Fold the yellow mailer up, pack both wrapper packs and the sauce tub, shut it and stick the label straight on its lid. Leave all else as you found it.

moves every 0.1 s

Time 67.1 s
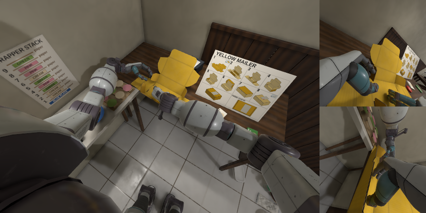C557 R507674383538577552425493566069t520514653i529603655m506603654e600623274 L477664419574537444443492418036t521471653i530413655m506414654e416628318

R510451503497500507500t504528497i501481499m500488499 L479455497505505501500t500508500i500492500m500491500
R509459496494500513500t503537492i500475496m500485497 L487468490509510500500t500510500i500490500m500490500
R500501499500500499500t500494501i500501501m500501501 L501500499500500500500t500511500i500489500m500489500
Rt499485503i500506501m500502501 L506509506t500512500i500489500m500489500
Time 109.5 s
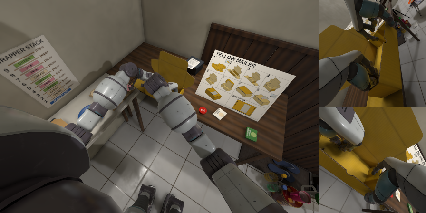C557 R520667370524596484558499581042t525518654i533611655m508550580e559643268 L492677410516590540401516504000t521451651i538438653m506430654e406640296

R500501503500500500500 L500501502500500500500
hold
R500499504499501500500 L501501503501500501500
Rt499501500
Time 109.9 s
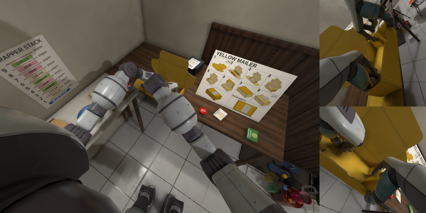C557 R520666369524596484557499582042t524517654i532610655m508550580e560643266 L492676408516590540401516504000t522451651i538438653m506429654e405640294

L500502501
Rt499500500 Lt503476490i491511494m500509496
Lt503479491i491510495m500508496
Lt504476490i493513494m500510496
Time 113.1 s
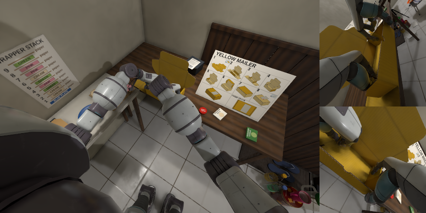C557 R524669368523596484555501583043t524517654i537611655m508550580e564644265 L492677410517589541401516506000t518450651i530436653m506429654e405640295

hold
hold
hold
R507502499
R508501498
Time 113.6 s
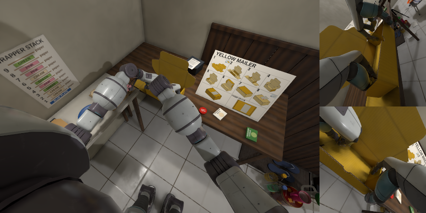C557 R524669368523596484555501583043t524517654i537611655m508550580e564644265 L492677410517589541401516506000t518450651i530436653m506429654e405640295

hold
hold
hold
R506502499 L497520499
R507502498 L497521499
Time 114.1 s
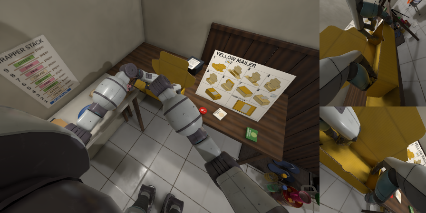C557 R525669368523596484556501583043t524517654i536611655m508550580e564644264 L492677410517589541401516506000t518450651i530436653m506429654e405640295

hold
hold
R506502500
hold
hold
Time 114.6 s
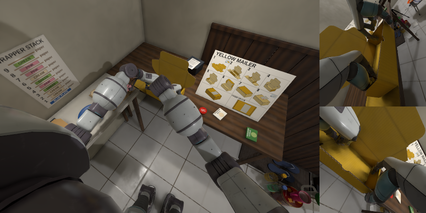C557 R525669368523596484555501583043t524517654i537611655m508550580e565645264 L492678410517589542401516506000t518450651i530436653m506429654e405640295

R504503501503504504500
R502504503506505508500
R501507503505504507500
R501510503502503503500 L498520500
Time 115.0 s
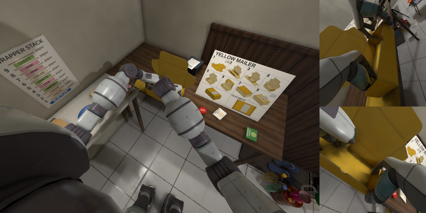C557 R524670369514598490557500582043t523517654i534610655m508550580e564647261 L492678410516589542401516505000t518450651i530436653m506429654e405640296

R501511502 L498518500
R501512502t501501500 L498515499
R500511502t501500500m500500501 L498512499
R499513502t501501500 L498509500
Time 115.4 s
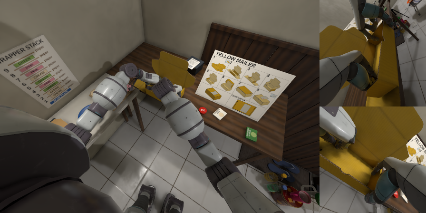C557 R524671369515599491557499582043t523516654i533609655m508549579e564647260 L492677410516590541401515505000t517450651i530437653m506429654e405640296

R498514503m500501503 L498509500t508470486i498520491
R497515503497501499500
hold
hold
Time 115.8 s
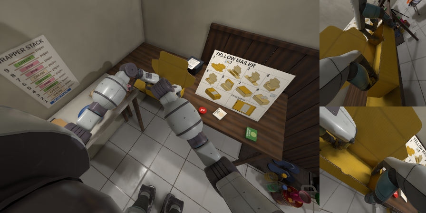C557 R524671370516598492559497581043t524516654i533608655m509549579e563647261 L492677410516590541401515505000t518451651i532437653m506429654e405640297

Rm498501501
Rm497502502
Rm496502502
Rm496503503
Rm497503504
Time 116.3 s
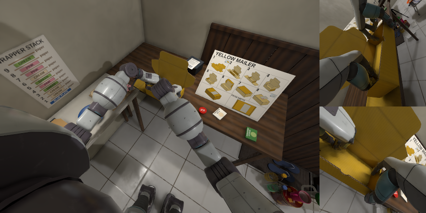C557 R524671370516598492559497581043t524516654i533608655m506551579e563647261 L492677410516590541401515505000t518451651i532437653m506429654e405640297

R497513503t500502500m499502505 L498509500
R498509503 L498506500
R499505503 L499504500
R500501503m504498498e501496506 L500501500
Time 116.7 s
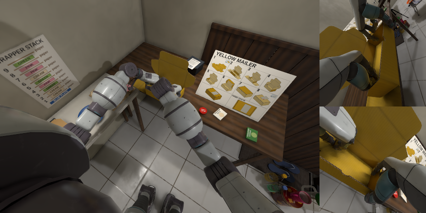C557 R524670369516598491559498581044t524516654i532609655m505551582e563647260 L492677409515590540401514505000t518451651i532437653m506429654e404639295

R503500500m504497496 L503500498
R509500495m504497494 L509500494
R513501490m502499497 L514501489t507475489i496516492m500510495
R514502487m499501501 L515503487t507479492i496513494m500509496
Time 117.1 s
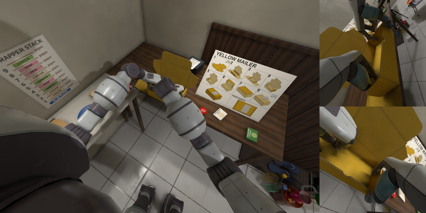C557 R527670367516598489558500581041t524517654i531609655m510548577e566647259 L495676406515590540401514505000t517451651i529437653m506429654e405640295

R500500500500500500500i500498500 L500499500
Ri500497500m498501503
Ri500497500
R498505499
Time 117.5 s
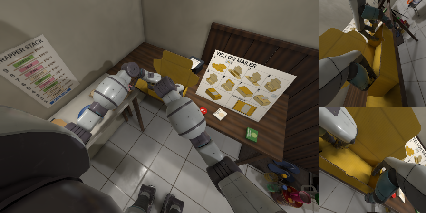C557 R527669368516598489558500581040t524517654i531606655m508549580e566646259 L495676407515590540401514505000t516451651i528437653m505429654e405639295

hold
hold
L499504498
R500505499 L499505498499500499500
